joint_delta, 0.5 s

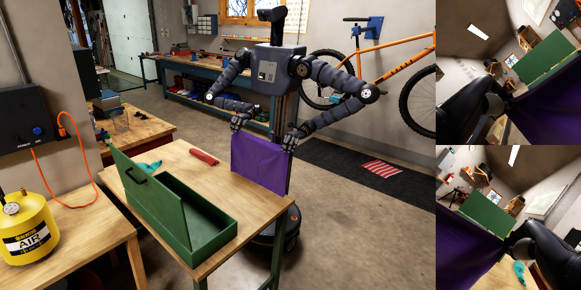R joints 44 19 -119 121 -48 -115 101, 355 -22 281, 70 2 -72, 72 2 70, 0, tips 15 43 125, 23 51 126, 4 50 125, -13 47 122, -28 49 109. L joints -9 79 -64 129 -73 -71 125, 355 317 282, 69 4 -72, -72 2 -69, 0, tips 15 -44 124, 22 -51 126, 6 -50 126, -13 -47 122, -28 -49 110. Torso joints 937. Base. Camera 1371 953 926, -59 -66 -46, -74 68 -2

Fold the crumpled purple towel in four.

R500500500500499500500500t504532483i496481491m501492496r500501500l500501500 L500500500500499499500500t504471485i496519491m499512493r500500500 B500500500
